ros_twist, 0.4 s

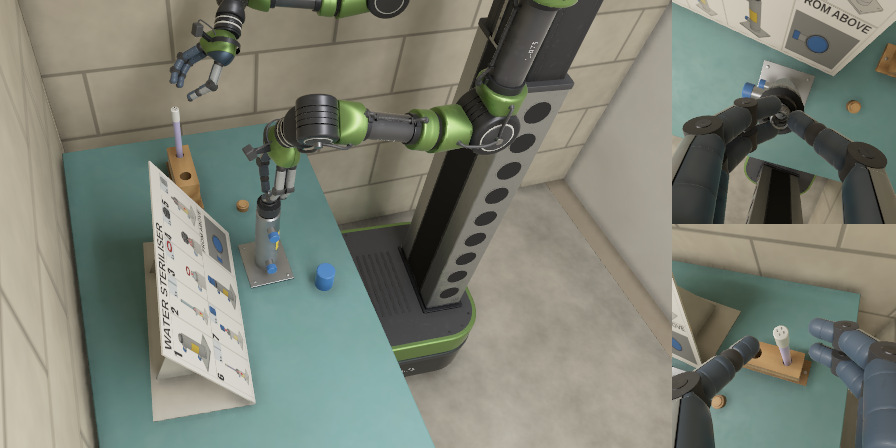R 612 -121 264, 70 33 -63, 42 -91 0, 40, tips 0 -29 145, 12 28 146, -12 28 146. L 486 187 244, 20 10 -97, 29 -96 -4, 5, tips 0 11 144, 12 -11 146, -12 -11 147. Camera 675 982 1174, -25 -58 -78, -96 25 12

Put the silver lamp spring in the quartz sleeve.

right_twist: {linear: {x: 0.031, y: 0.030, z: -0.071}, angular: {x: 0.00, y: 0.00, z: 0.00}}
right_gripper: {position: 0.032}
right_thumb: {thumb_x: 0.000, thumb_y: 0.009, thumb_z: 0.000}
right_index: {index_x: 0.000, index_y: -0.007, index_z: 0.001}
right_middle: {middle_x: 0.000, middle_y: -0.006, middle_z: 0.001}
left_twist: {linear: {x: 0.002, y: 0.000, z: 0.003}, angular: {x: 0.00, y: 0.00, z: 0.00}}
left_gripper: {position: 0.006}
left_thumb: {thumb_x: 0.000, thumb_y: 0.017, thumb_z: 0.006}
left_index: {index_x: 0.000, index_y: -0.013, index_z: 0.004}
left_middle: {middle_x: 0.000, middle_y: -0.014, middle_z: 0.005}
